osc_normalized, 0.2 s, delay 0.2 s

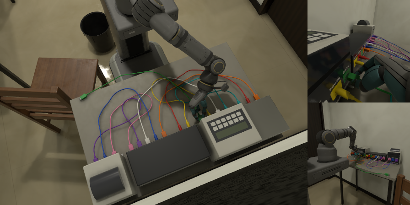R 643 78 55, 66 2 -75, 1 -100 -2, 3, tips 12 28 104, 13 51 106, 5 38 52. Base. Camera 845 -157 974, -34 9 -94, 37 93 -5

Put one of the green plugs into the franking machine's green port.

[0.008, -0.001, -0.002, 0.011, 0.001, -0.037, 1.00, -0.022, -0.002, -0.002, -0.007, -0.004, -0.012, 0.000, 0.000, 0.000, 0.000, 0.000, 0.000]
